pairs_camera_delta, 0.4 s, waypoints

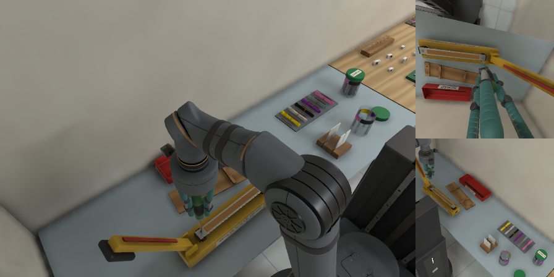R -22 174 769, 3 66 75, -1 75 -66, 31. Base. Camera 924, -4 -66 -75

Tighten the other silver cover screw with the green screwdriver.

position x=+1 y=-1 z=+1 rotation rx=-1.9 ry=-36.5 rz=-41.6 grip=-11 | base forward=+0 left=+0 turn_left=+0.0
